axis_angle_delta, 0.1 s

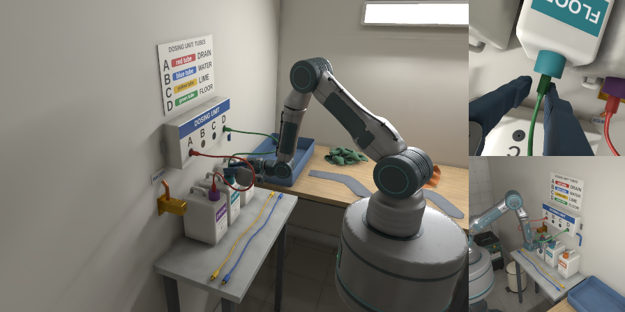R 673 -139 1050, 96 9 -25, -10 100 -2, 28. Base. Camera 82 971 1712, 40 -81 -43, -90 -44 -1

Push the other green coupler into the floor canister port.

position: -3.9 -0.2 1.4
base: 0.0 0.0 0.0
